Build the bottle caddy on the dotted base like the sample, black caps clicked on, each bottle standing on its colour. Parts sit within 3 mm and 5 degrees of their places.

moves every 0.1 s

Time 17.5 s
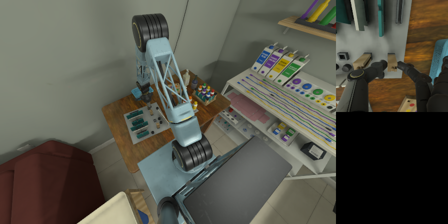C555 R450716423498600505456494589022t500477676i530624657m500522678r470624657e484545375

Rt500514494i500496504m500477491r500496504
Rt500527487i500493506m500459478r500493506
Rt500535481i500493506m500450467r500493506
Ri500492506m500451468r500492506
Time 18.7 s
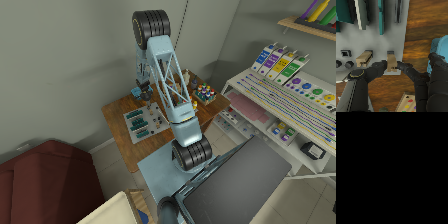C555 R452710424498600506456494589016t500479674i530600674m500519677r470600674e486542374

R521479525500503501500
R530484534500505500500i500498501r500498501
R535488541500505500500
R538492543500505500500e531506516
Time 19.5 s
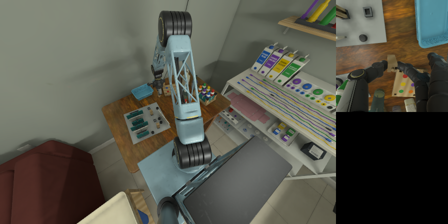C555 R479704456498600505468494595016t500479674i530599675m500519677r470599675e507545383

R536506541501505499500e519519518
R533508537501505499500e517520517
R527511531500504500500e513520516
R521513525501503500500e509518514
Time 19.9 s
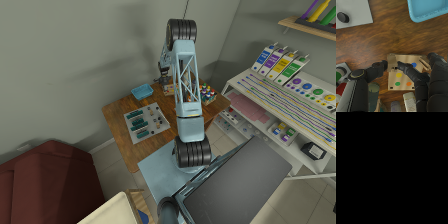C555 R491707470499600505474495597016t500479674i530599675m500519677r470599675e514553390

R515513517501502500500
R508512509
R503508503
hold
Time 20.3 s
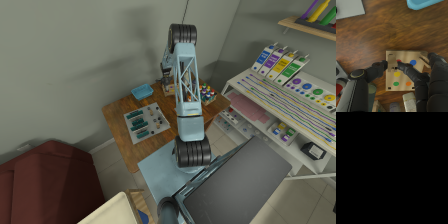C555 R494712474499600506476494597016t500479674i530599675m500519677r470599675e516558393

R500501500
hold
hold
hold
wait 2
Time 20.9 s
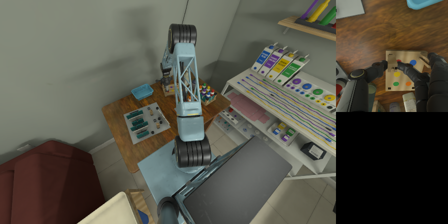C555 R494712474499600506476494597016t500479674i530599675m500519677r470599675e516558394

R500502499501500500500
R500504499
R500505499
R500505500
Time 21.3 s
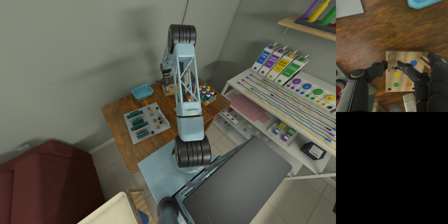C555 R494713474499600507476493597016t500479674i530599675m500519677r470599675e516558394

R500505500
R500505500
R500505500
R500505500
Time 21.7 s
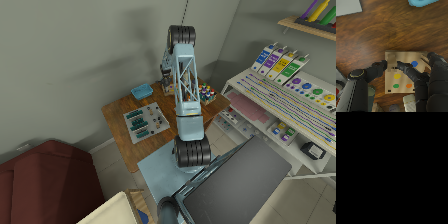C555 R494715474499600507476493597016t500479674i530599675m500519677r470599675e515560395

R500505500
R500504500
hold
hold
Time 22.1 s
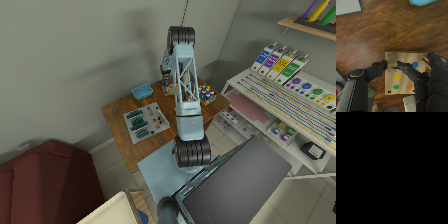C555 R494717474499600507476493597016t500479674i530599675m500519677r470599675e515561395

hold
Rt500517493m500472487
Rt500500501m500499500
R500501499t500499500m500500501
Rm500501500
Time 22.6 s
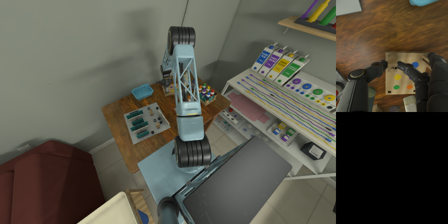C555 R494717474499600507476493597020t500477675i530599675m500521678r470599675e515561395

Rt500500499
Rt500499499
Rt500497499m500501499
Rt500497500
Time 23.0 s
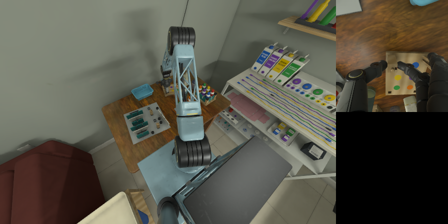C555 R494717474499600507476493597023t500476674i530599675m500522677r470599675e515561395

hold
Ri500507496m500502501r500507496
R500495500t500498501i500515491m500503501r500515491
R500486500i500519488r500519488
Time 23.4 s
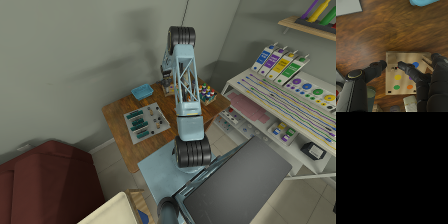C555 R494716474499600507476493597027t500474675i530609669m500524678r470609669e515560395

R500478500t500498501i500514490r500514490
R499473499i500510492r500510492
R496473493t500497501m500503501
R491476482499498501500
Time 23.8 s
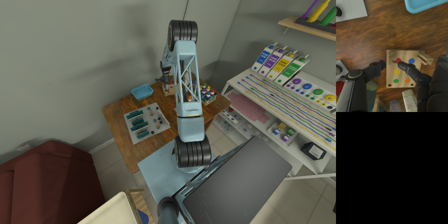C555 R493706472499600507476492597031t500472675i530619662m500526678r470619662e516554391

R484480469499497502500i500505496r500505496
R479484458499496503500t500498500i500505496m500501500r500505496
R476487453499496503500i500505496r500505496
R475490451498495503500
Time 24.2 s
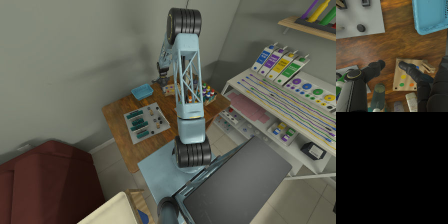C555 R485699455495600507470492595035t500470676i530623658m500528678r470623658e515543383

R475493451498495503500
R475496450498495503500
R475497450498495503500
R475499451497495503500
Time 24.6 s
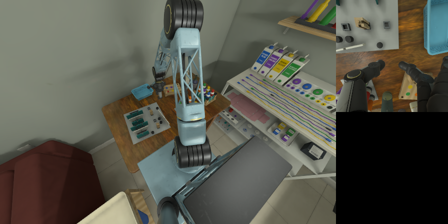C555 R475698435490599504464492593035t500470676i530625657m500528678r470625657e513535375

R475501451497495503500
R476503451498496503500
R476504454498496503500
R479506459498496503500
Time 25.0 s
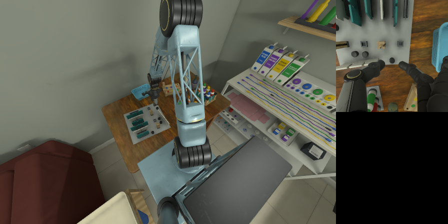C555 R465699416487599501459493591035t500470676i530625657m500528678r470625657e510531370

R482509466498496503500
R487511472498497502500
R491512481
R495511490499499501500
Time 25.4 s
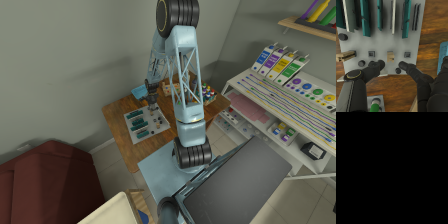C555 R460703406484599499456494589035t500469676i530625657m500528678r470625657e508531370

R497508496
hold
R500501499
hold
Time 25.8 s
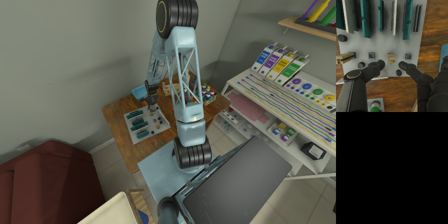C555 R460705405484599499455494589035t500469676i530625657m500528678r470625657e507532371

hold
hold
hold
R500508500
R500516500
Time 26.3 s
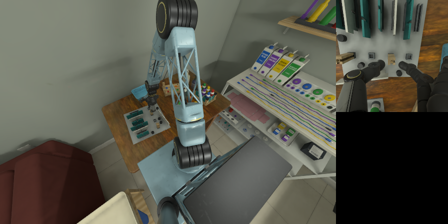C555 R460707405484599498455494589035t500469676i530625657m500528678r470625657e507533372

R500523500
R500523501
R501519500
R500513500
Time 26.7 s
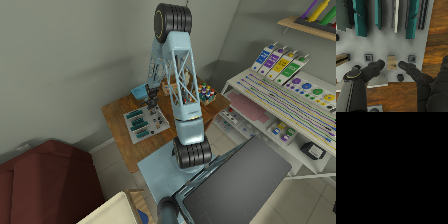C555 R460715405484599498455494589035t500469676i530625657m500528678r470625657e505539377

R500506500
hold
hold
Rt500501500m500497500
Rt500505500m500494500
